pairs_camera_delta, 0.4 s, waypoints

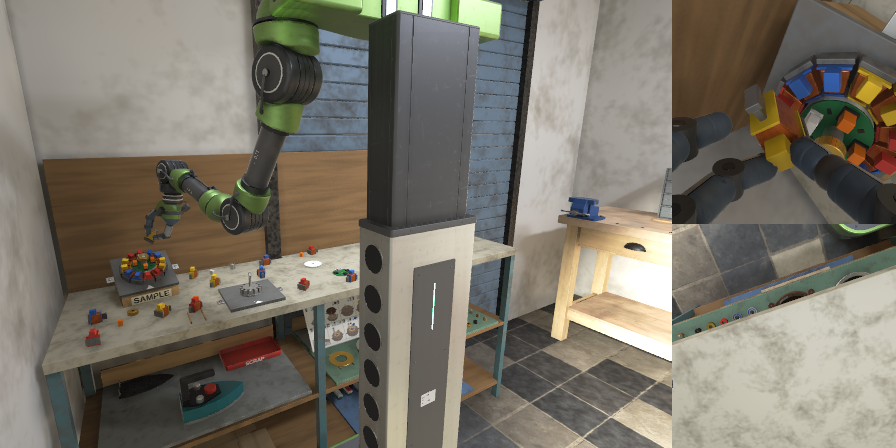R 411 -62 1392, 1 97 23, -96 7 -26, 126, tips 0 -75 146, 12 74 147, -12 74 147. L -615 33 1220, -64 66 41, 63 74 -21, 19, tips 0 12 145, 12 -38 147, -12 -10 145. Base. Camera 519, -1 -97 -23

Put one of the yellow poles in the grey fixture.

R: position x=+0 y=+0 z=+0 rotation rx=+0.1 ry=+0.0 rz=+0.1 index index_x=+0 index_y=+0 index_z=+0 middle middle_x=+0 middle_y=+0 middle_z=+0 | L: position x=+116 y=+33 z=+17 rotation rx=+17.8 ry=-31.9 rz=-33.5 grip=-15 thumb thumb_x=+0 thumb_y=-10 thumb_z=-4 index index_x=+0 index_y=+0 index_z=+0 middle middle_x=+0 middle_y=+11 middle_z=-5
